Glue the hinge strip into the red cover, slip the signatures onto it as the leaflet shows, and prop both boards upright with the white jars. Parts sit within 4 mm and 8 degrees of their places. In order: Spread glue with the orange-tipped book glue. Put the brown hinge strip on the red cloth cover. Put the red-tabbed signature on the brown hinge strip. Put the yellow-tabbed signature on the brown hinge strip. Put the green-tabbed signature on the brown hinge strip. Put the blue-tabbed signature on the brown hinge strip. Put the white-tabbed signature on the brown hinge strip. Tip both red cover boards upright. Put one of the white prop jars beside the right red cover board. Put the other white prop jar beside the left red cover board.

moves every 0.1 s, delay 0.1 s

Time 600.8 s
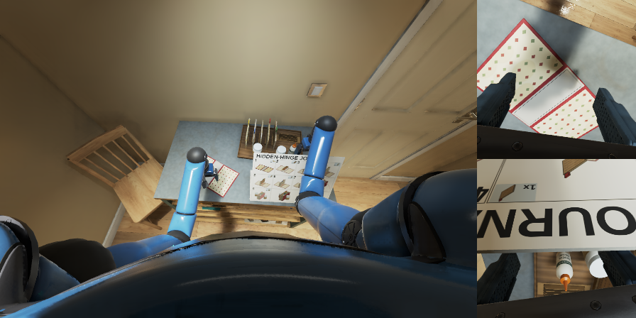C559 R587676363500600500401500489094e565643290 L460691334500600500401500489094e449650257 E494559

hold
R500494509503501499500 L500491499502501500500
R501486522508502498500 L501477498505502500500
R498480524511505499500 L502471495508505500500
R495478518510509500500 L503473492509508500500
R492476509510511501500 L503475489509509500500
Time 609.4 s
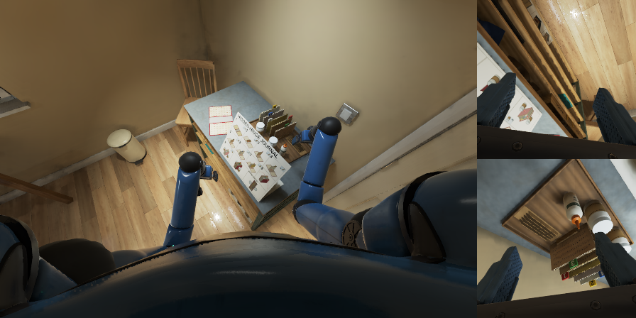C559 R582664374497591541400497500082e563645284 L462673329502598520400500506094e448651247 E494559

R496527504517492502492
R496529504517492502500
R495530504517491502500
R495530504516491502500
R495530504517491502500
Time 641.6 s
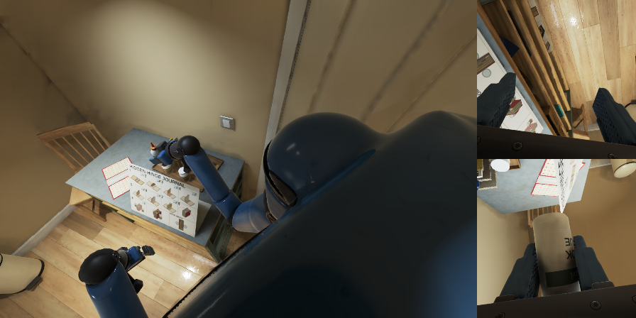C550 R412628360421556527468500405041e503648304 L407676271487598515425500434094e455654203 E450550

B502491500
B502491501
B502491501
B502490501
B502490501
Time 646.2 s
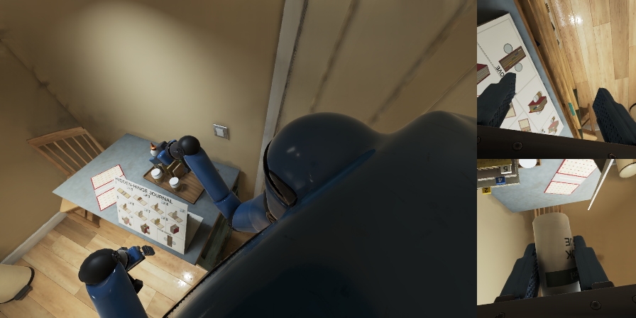C550 R412628360421556527468500405041e503648304 L407676271487598515425500434094e455654203 E450550

R507537511
R507546511
R507550511
R507550510500500500500
R507550510
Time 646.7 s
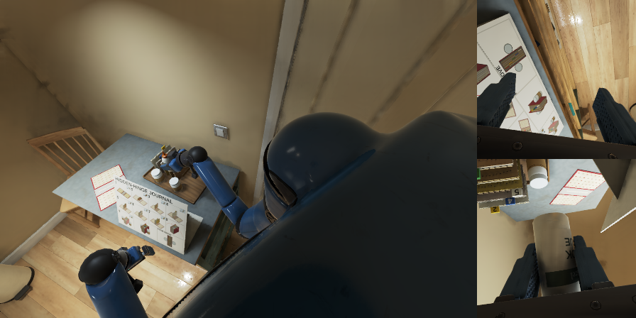C550 R416652367421556526468500405041e512651297 L407676271487598515425500434094e455654203 E450550

R507550510
R506550509
R506550509
R506550510
R506550509
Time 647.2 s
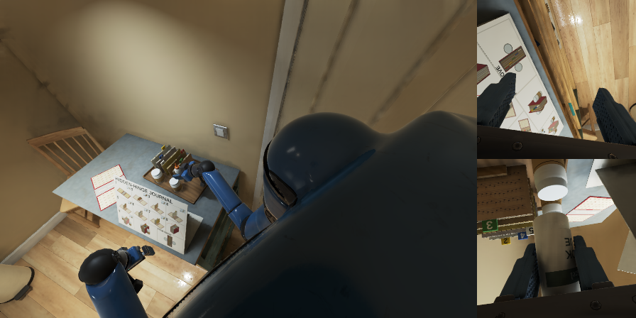C550 R419677372421556526468500405041e516652295 L407676271487598515425500434094e455654203 E450550

R506550509
R505550508
R503546505
R502540502
R501529500
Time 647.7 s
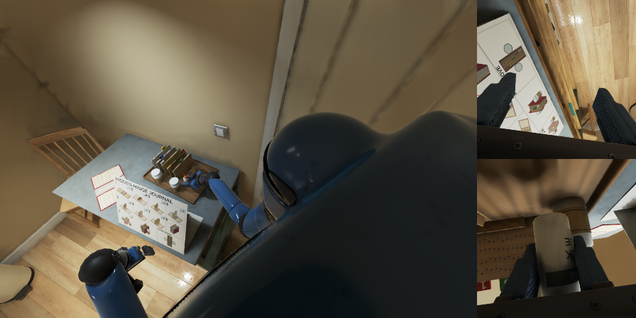C550 R421708376421556526468500405041e513651300 L407676271487598515425500434094e455654203 E450550

R501517500
R500508500
hold
hold
hold
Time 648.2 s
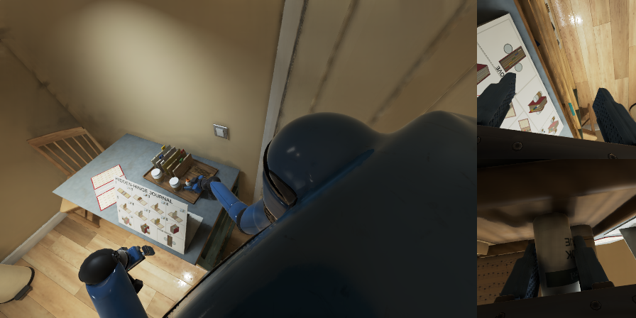C550 R421714377421555527468500405041e511650302 L407676271487598515425500434094e455654203 E450550

R500501500500499499523
hold
hold
hold
hold
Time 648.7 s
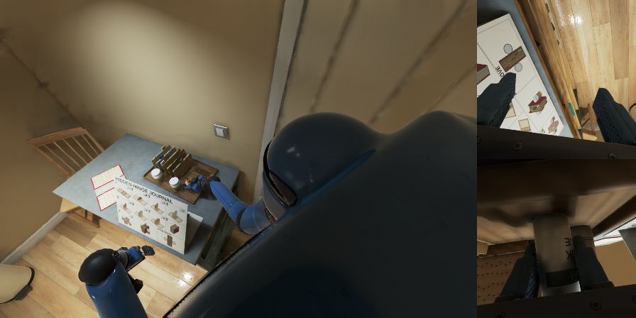C550 R421715377421556526469500405051e511650302 L407676271487598515425500434094e455654203 E450550

hold
R502498499
R512491495
R522484492
R527481490
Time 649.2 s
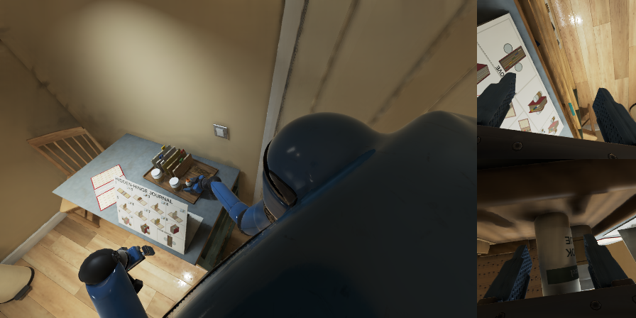C550 R425712375422556526469500405064e516652297 L407676271487598515425500434094e455654203 E450550

R528479492499500500497
R525475500498501498500
R520473510497502494500
R514481521496503490496
R508491529494504487491
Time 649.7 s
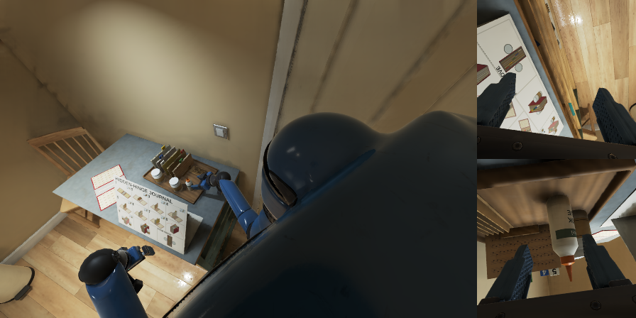C550 R438699376426562526467499406057e520653293 L407676271487598515425500434094e455654203 E450550

R504498533493504485500
R501502534494504484500
R499504534494504484500
R499505533494505485500
R499511532495504488500
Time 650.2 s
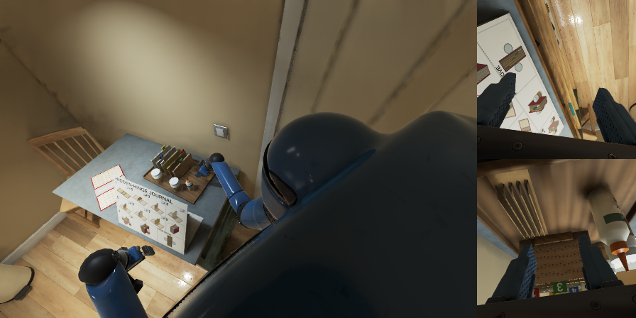C550 R440699392446581523460499408052e511648309 L407676271487598515425500434094e455654203 E450550

R498516528496503491500
R499510516498502494500
R500502505
hold
hold
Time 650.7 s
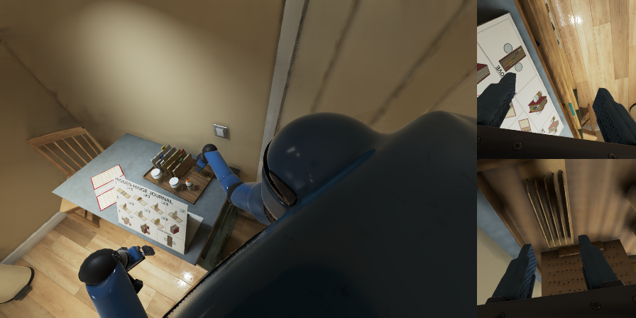C550 R439705404460589520455500411052e502640323 L407676271487598515425500434094e455653203 E450550

hold
hold
R498511501
R495521502500499501500
R495522501
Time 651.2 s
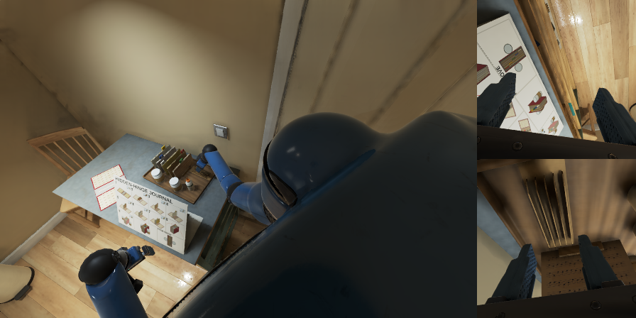C550 R438708404459589520456500410052e501638326 L407676271487598515425500434094e455654203 E450550

R497518501
R499515500
R500512500
R500511500
R500511500
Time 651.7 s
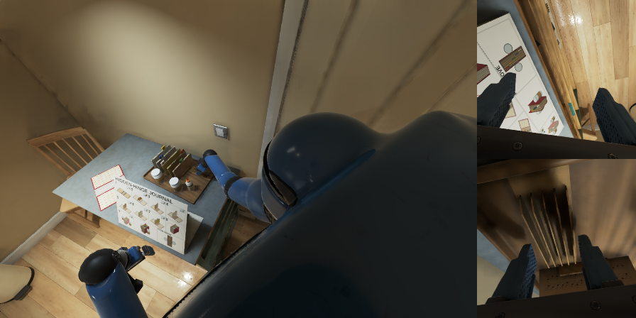C550 R437716405459589520456500410052e499636329 L407676271487598515425500434094e455654203 E450550

R500507500
hold
hold
R500499499500500500497
hold
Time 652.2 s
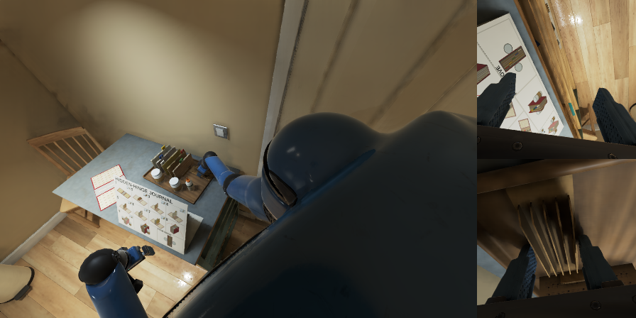C550 R437720405459589520456500410052e498634330 L407676271487598515425500434094e455654203 E450550

hold
hold
hold
R500500500500500500497
hold
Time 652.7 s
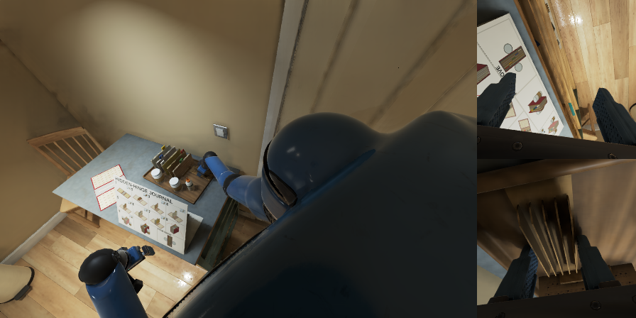C550 R437720404459589520456500410046e498634330 L407676271487598515425500434094e455654203 E450550

R500499500500500500497
hold
R500500500500500500497
hold
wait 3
R501486500 L489493491502497502500
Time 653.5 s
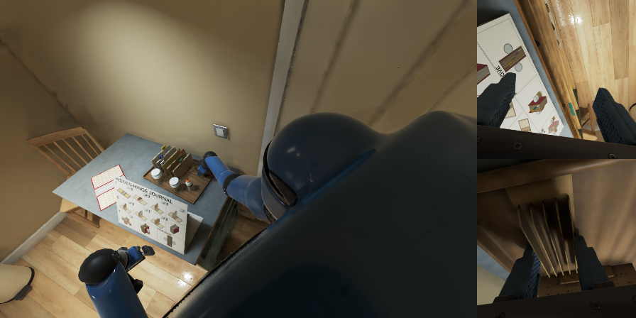C550 R437720405459589520456500410043e498634330 L407676271487598515425500434094e455654203 E450550

R501472499 L476489481503494503500
R505462493 L469498473501492500500
R507457486 L468509471498492498500
R501456482 L479508481497495499500
R491458481 L493503494498498500500
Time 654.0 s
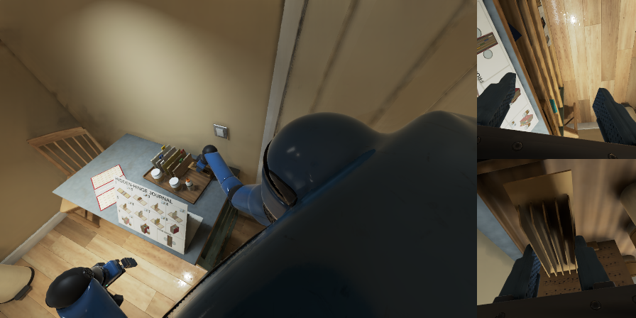C550 R438699400459589520456500410043e504642320 L393676260485598514433500426094e454654202 E450550

R483460481
R478460482 L501500501500500500500
R475460483
R476462484
R485476489
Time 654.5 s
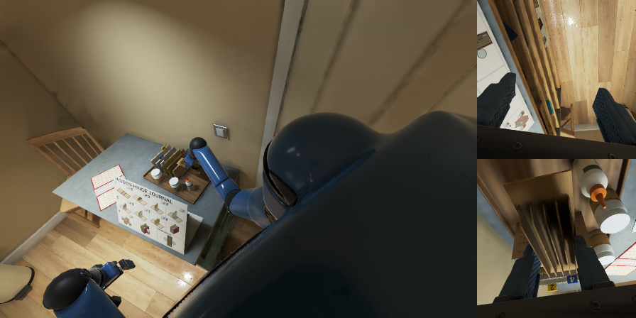C550 R428679390459589520456500410043e501643316 L393676259485598513433500425094e454654202 E450550

R495492496
hold
hold
R501500501
hold
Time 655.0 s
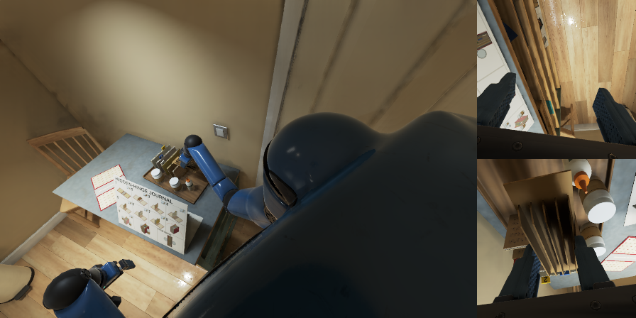C550 R426675389459589520456500410043e498642316 L393676259485598513433500425094e454654202 E450550

B500502498
B499506491
B498513480
B497520470
B496527461
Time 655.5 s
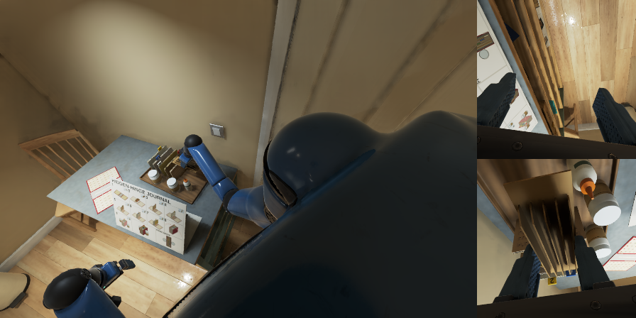C550 R426676389459589520456499410043e498642316 L393676259485598513433500425094e454653201 E450550

B495533453
B494538445
B494542438
B495545432
B495549427
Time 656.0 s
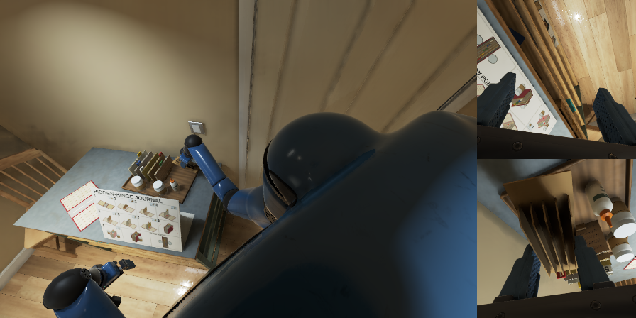C550 R426675389459589520456500410043e498642317 L393676259485598513433500425094e454654202 E450550

B494551424
B494552422
B494552423
B494552424
B494550426
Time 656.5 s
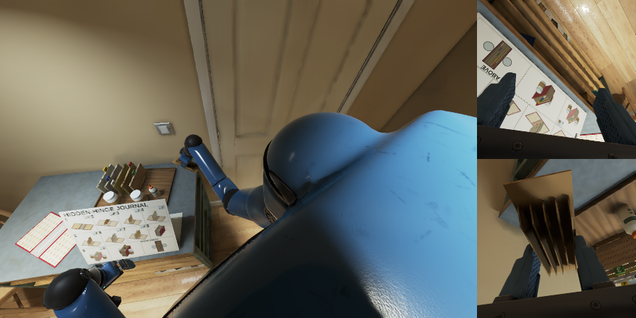C550 R426675389459589520456500410043e498642317 L393676259485598513433500425094e454654203 E450550

B495548429
L499500501 B495544434
B495540441
B495535448
B496529456
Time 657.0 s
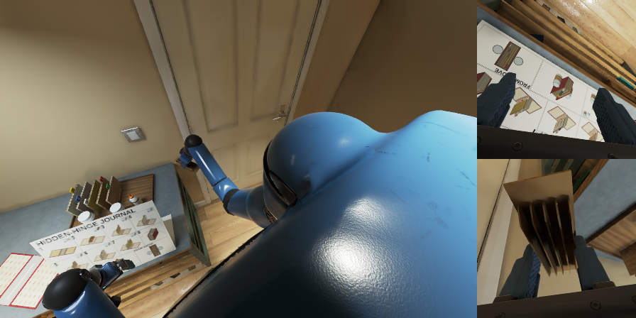C550 R426675389459589520456500410043e499642317 L393676259486598513433500425094e454654203 E450550

B497522466
B497516476
B498510485
hold
B501503500
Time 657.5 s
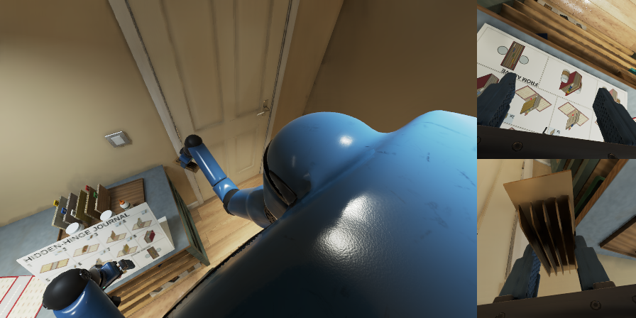C550 R426675389459589520456500410043e499642317 L393676259486598513433500425094e454654203 E450550

B503508501
B506515500
B508520500
B510526500
B513531500
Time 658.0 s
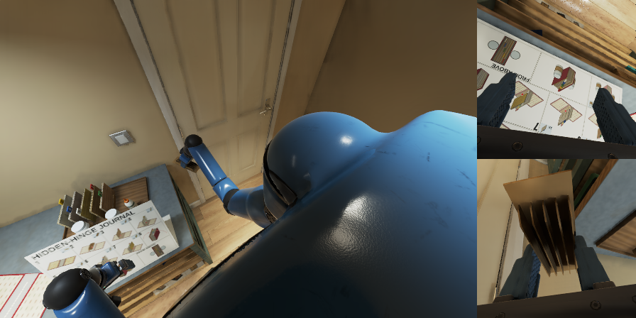C550 R426675389459589520456499410043e498642316 L393676259485598513433500425094e454654202 E450550

B515535500
B516539499
B517544499
B519548500
B521551500
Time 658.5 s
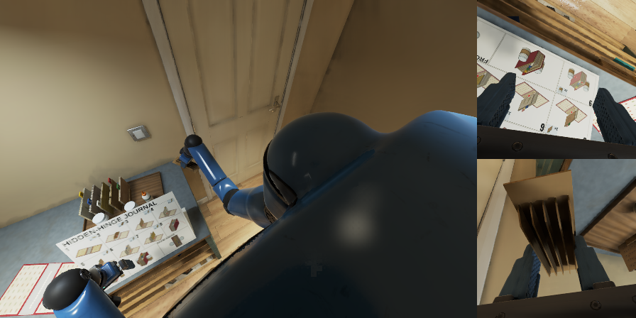C550 R426675389459589520456499410043e498642316 L393676259485598513433500425094e453654201 E450550

B523555499
B524559499
B525561499
B525562500
B526564500
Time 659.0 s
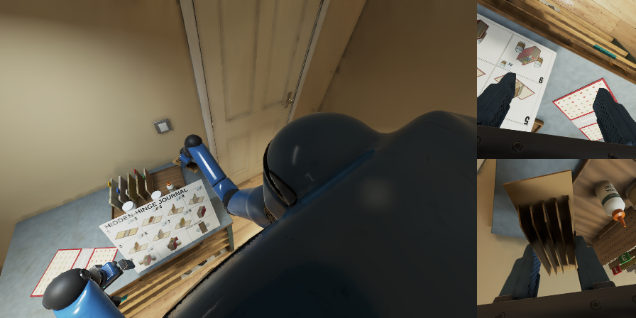C550 R426675389459589520456500410043e502642318 L393676259485598513433500425094e457654204 E450550

B526565499
B527566499
B527567499
B527566499
B527565500
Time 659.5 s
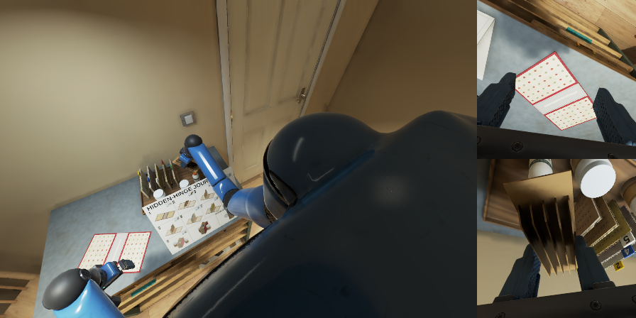C550 R426675389459589520456500410043e499642317 L393676259486598513433500425094e454654202 E450550

B526565500
B525563499
B525561499
B524559499
B523556499
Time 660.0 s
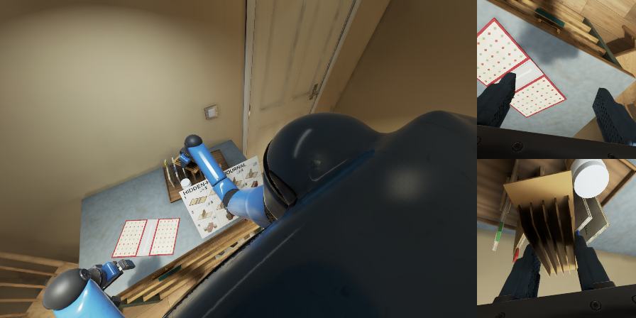C550 R426675389459589520456500410043e502642319 L393676259486598513433500425094e457654204 E450550

B521552500
B520549500
B518545500
B517541499
B515536499
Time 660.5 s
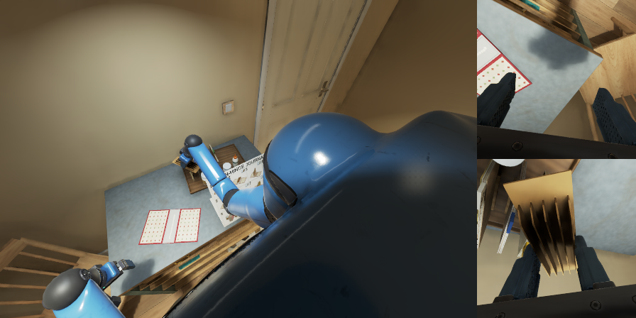C550 R426675389459589520456500410043e501642318 L394676259486598513433500425094e457654204 E450550

B513531500
B510526500
B508521500
B506516500
B504511500
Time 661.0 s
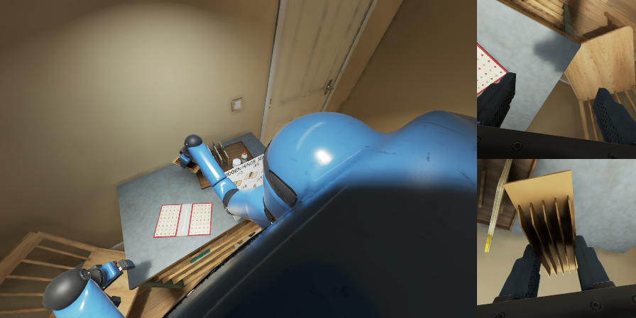C550 R426675389459589520456500410043e499642317 L394676259486598513433500425094e455654203 E450550

hold
hold
hold
hold
hold
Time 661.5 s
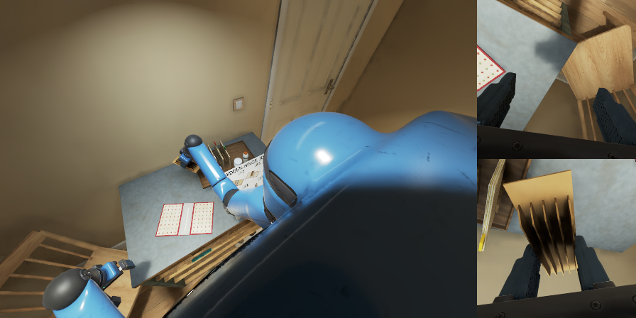C550 R426675389459589520456499410043e498642316 L393676259485598513433500425094e454654202 E450550

hold
R499494488500505500500
R500490478500510500500
R500499473500514500500
R501511471500516500500
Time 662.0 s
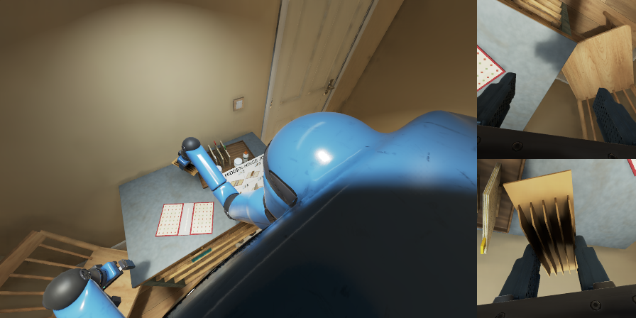C550 R426673383461589524447500415043e500644313 L393676259486598513433500425094e454654202 E450550

R501516469500516500500
R500517469500517500500
R500518469500517500500
R500519469500517500500
R500520468500517500500
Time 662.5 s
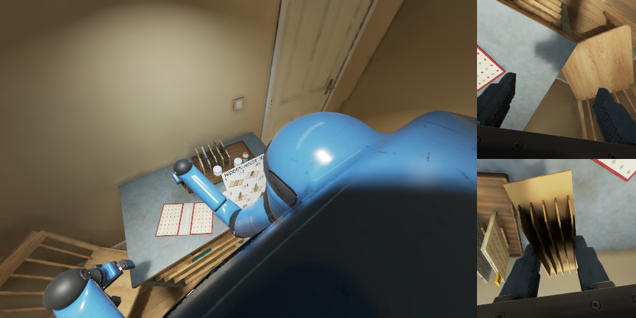C550 R426683364472589536420500439043e506650297 L393676259486598513433500425094e454654202 E450550

R501521467500517500500
R501521467499517500500
R501521468499517500500
R501521469500517500500
R501521468500517500500
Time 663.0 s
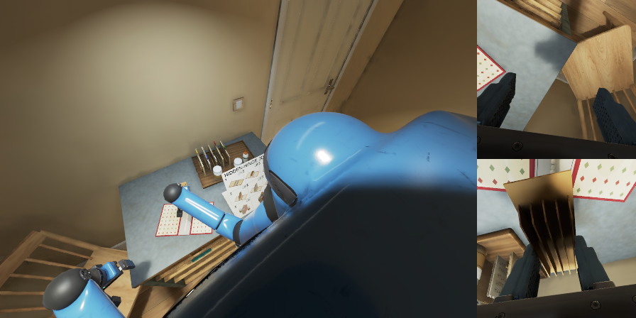C550 R427695346485589543405500469043e509652289 L393676259485598513433500425094e454654202 E450550

R501521468499517500500
R501522469499516500500
R500528472500511500500
R499532476500506500500
R500522485
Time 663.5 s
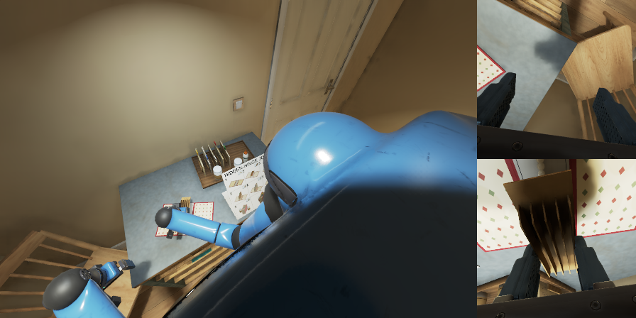C550 R427708331496589546400500492043e508652287 L393676259485598513433500425094e454654202 E450550

hold
hold
hold
hold
R501509499500501500500
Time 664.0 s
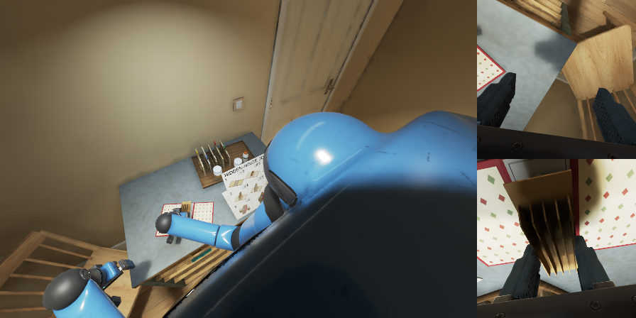C550 R427712329497589545400500493043e507652286 L393676259485598513433500425094e454654202 E450550

R501518498
R501517499
R501512499
R500509499
R500506500
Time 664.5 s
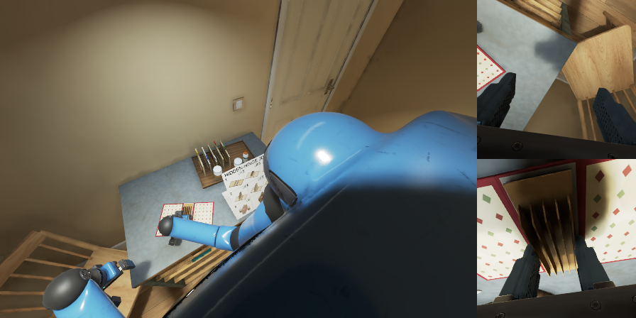C550 R428720328497589545400500494043e506651286 L393676259485598513433500425094e454654202 E450550

R500503500
hold
hold
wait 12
R501496500
R501491500
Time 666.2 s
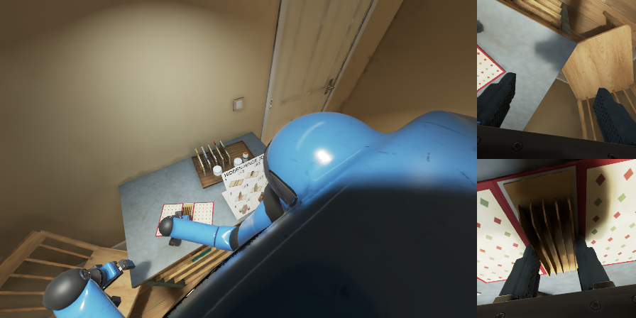C550 R428720328497589545400500493043e506651286 L393676259485598513433500425094e454654202 E450550

R500492500
hold
hold
R500503500500501500490
R500507500500501500516
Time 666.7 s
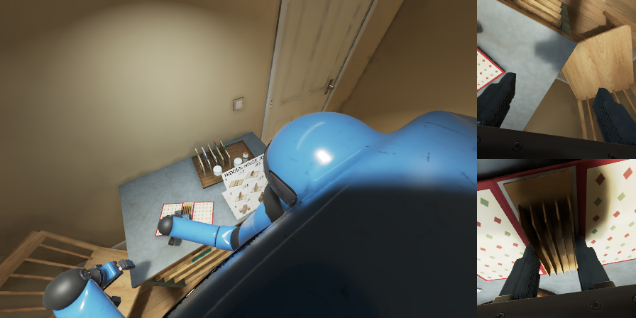C550 R428718328497589545400500494043e506651286 L393676259485598513433500425094e454654202 E450550

R500505500
hold
hold
hold
hold
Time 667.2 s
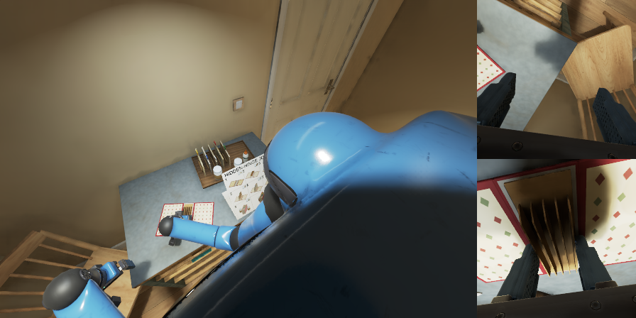C550 R428720328497589545400500494058e506651286 L393676259485598513433500425094e454654202 E450550

R500498500
R500484502
R502470506500499500497
R507467519501498500500
R512471533501497500493
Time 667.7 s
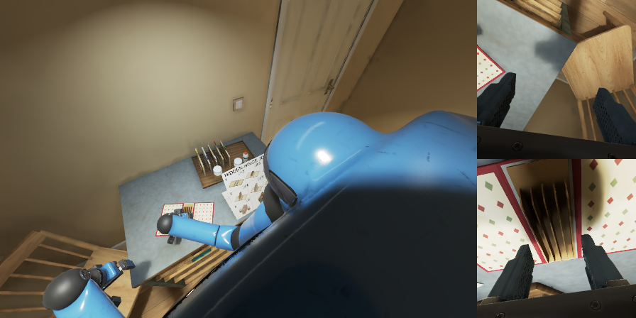C550 R428713329497589545400500494059e508652286 L393676259486598513433500425094e454654202 E450550

R515476541501496500500
R515480543502495500495
R515482544502495500500
R515482545502495500496
R515482545502495500500
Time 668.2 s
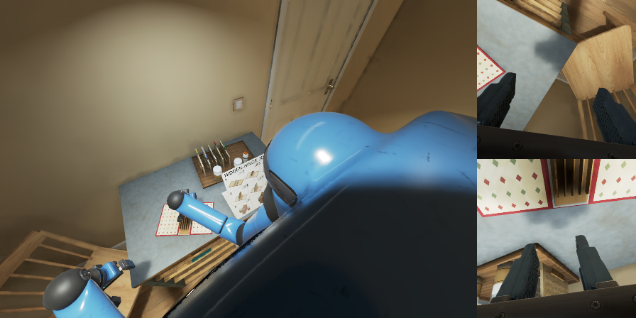C550 R435700351493588546401500486046e511652289 L393676259485598513433500425094e454654202 E450550

R516482544502495500495
R516483544502495500500
R515483544502495501496
R515482545502495501500
R516483545502495500497
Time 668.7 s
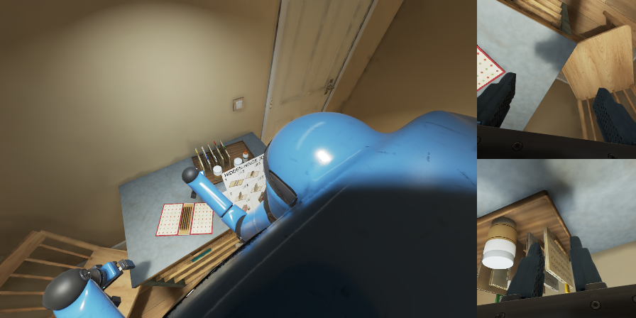C550 R444690376487587548403499475033e511651296 L393676259485598513433500425094e454654202 E450550

R515484545502495500500
R515485545502495501500
R515487546503495501500
R515488546503495500500
R515489546502495500500
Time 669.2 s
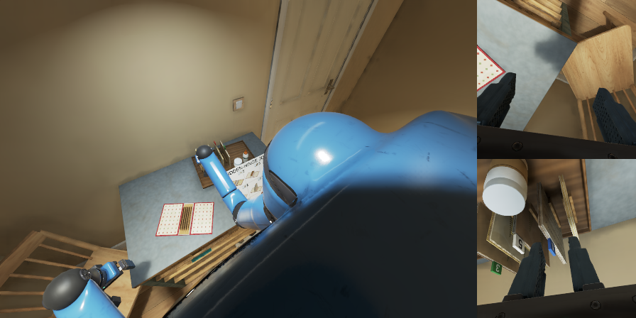C550 R452682402481585550406499466030e508648309 L393676259486598513433500425094e454654202 E450550

R515490547502495501500
R514493547503495501500
R513496548503495500500
R510503547502497500500
R508508543
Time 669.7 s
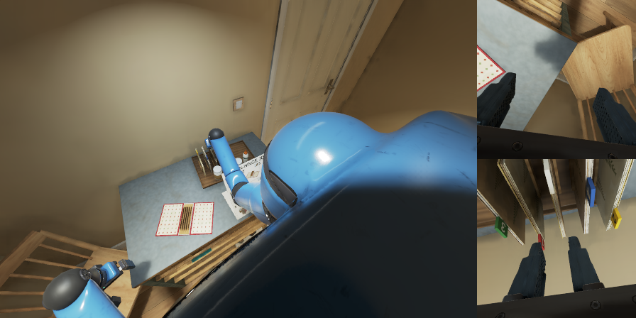C550 R460678431475582551410500456030e506637330 L393676259485598513433500425094e454654202 E450550

R504506525
R501502507
hold
hold
hold
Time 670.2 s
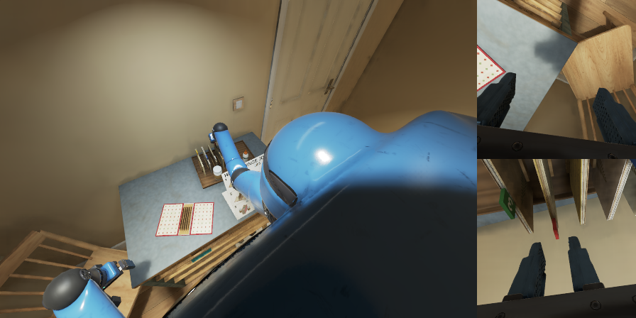C550 R461680440475582551410500456030e505633336 L393676259485598513433500425094e454654202 E450550

hold
hold
hold
R500500500
hold
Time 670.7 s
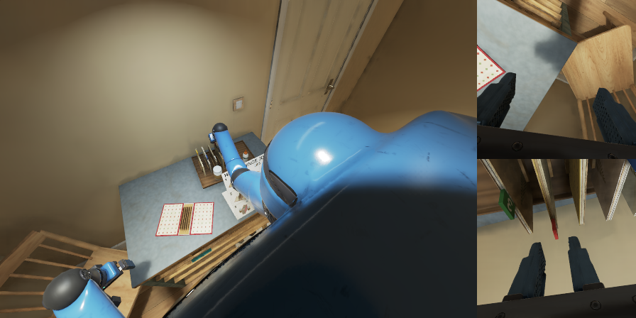C550 R461680440475582551410500456030e505633335 L393676259485598513433500425094e454654202 E450550

hold
R498510505
R496520510500500500494
R496522512
R495520513
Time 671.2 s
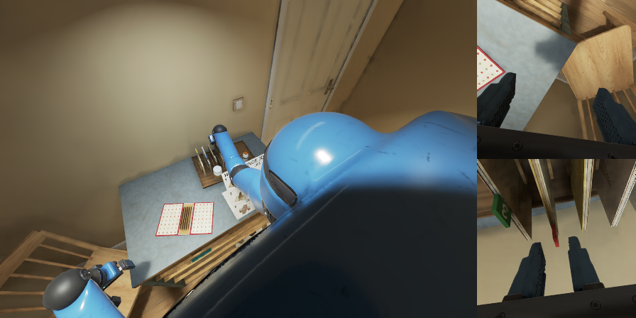C550 R460686443475582551410500456030e504631339 L393676259485598513433500425094e454654202 E450550

R496516510
R497511506500500501494
R498505503
R500501500500500500496
hold
